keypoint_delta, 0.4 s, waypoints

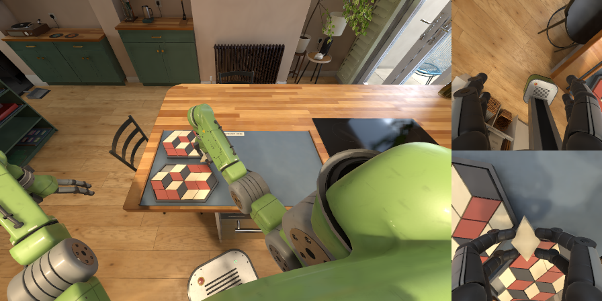R -85 645 452, 1 100 0, 64 -1 -77, 27, tips 18 -23 130, 18 20 131, -18 20 131, -18 -22 132. L -544 553 197, 0 100 0, 75 0 67, 126, tips 18 74 147, 18 -74 147, -18 -74 147, -18 74 147. Base. Head -25 53. Camera 707, 0 80 61, 100 0 0

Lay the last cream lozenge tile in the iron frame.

R377502471511499492486500511t500505498i500490495m500491496r500511494 L499500500501500500501501500 B500500500
